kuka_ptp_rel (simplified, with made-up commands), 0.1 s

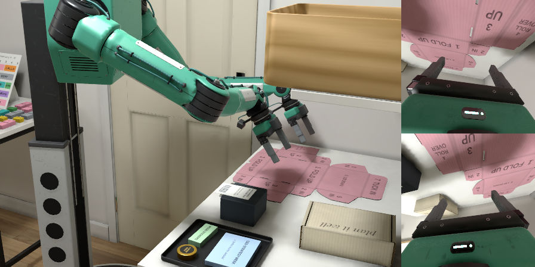R joints 63 7 -95 79 30 -81 103, 645 41 145, 54 -15 -83, 33 94 5, 110. L joints 30 23 -17 69 39 -62 -15, 751 326 108, 51 -23 -83, 34 94 -5, 110. Torso joints 830. Base. Camera 585 -1473 749, -13 93 -34, 99 14 1

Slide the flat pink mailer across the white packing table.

R: PTP_REL {A1 -0.01, A2 0.53, A3 0.04, A4 0.57, A5 -0.05, A6 0.10, A7 0.10}
L: PTP_REL {A1 -0.04, A2 -0.12, A3 -0.18, A4 0.45, A5 -0.48, A6 -0.21, A7 0.50}
SET_base({forward 2.4, left 6.7, turn_left 0.38})
